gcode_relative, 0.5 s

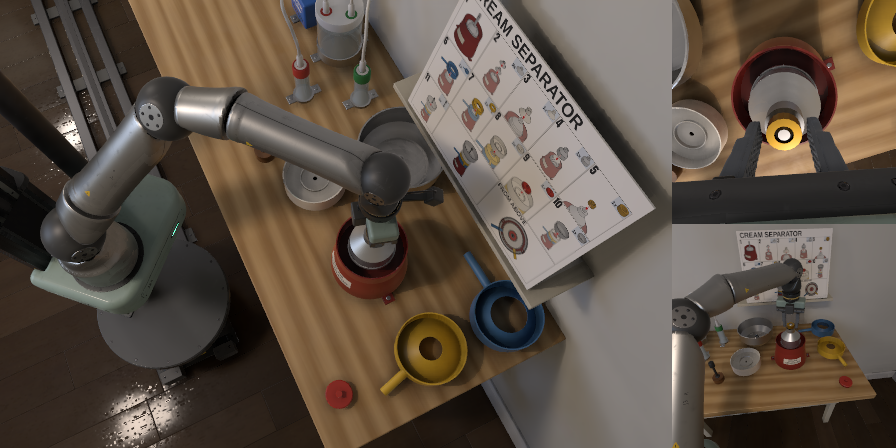R 604 167 992, 0 0 -100, 45 -89 0, 42. Base. Camera 647 -172 1934, -11 33 -94, 95 31 -1

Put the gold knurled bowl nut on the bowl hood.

G91 G1 X0.3 Y-0.1 Z0.0 A-0.3 B0.0 C59.6 S42.1
